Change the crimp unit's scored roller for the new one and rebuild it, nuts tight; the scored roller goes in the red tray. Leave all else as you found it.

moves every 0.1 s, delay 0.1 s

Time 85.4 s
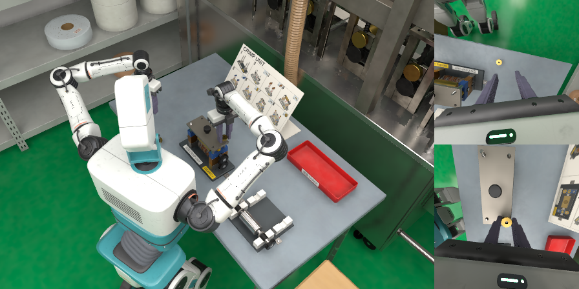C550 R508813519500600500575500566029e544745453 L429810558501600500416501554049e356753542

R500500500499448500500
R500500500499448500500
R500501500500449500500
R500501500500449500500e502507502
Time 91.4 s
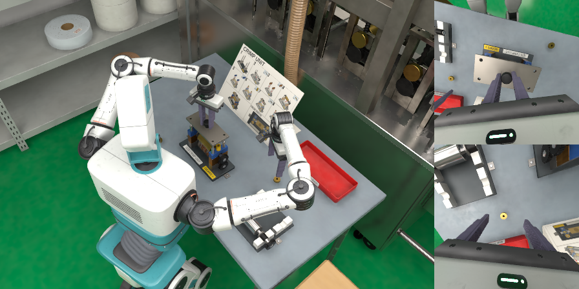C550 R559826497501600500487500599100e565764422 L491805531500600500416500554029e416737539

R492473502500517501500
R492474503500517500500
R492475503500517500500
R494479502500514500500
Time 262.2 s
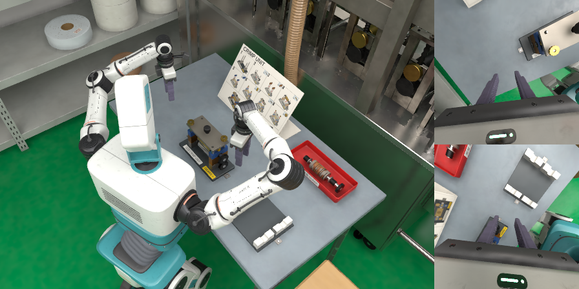C550 R525804485500600500450500413046e547726414 L450804574500600500533500406046e384768554

L500500499
hold
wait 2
L501501500
hold
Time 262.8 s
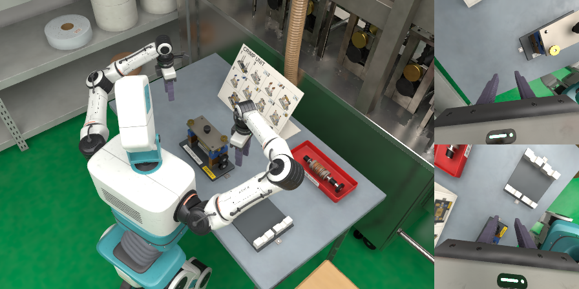C550 R525804485500600500450500413046e547726414 L450804574500600500533500406046e384768554

hold
hold
hold
hold
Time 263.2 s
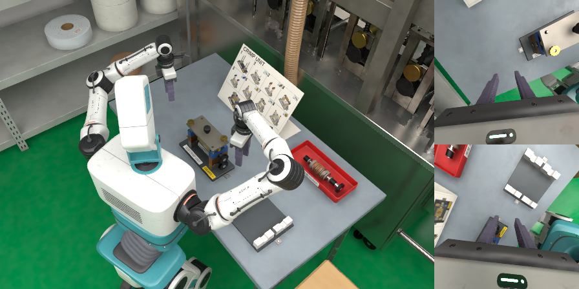C550 R525804485500600500450500413046e547726414 L450804574500600500533500406046e385768554

hold
hold
hold
hold
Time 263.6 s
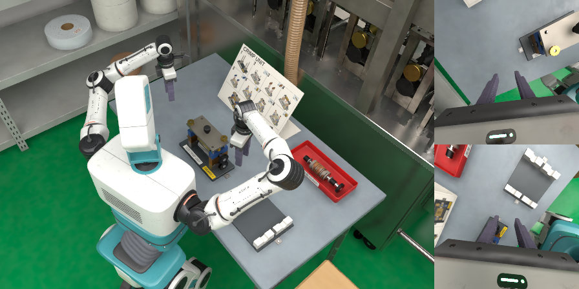C550 R525804485500600500450500413046e547726414 L450804574500600500533500406046e385768554

done
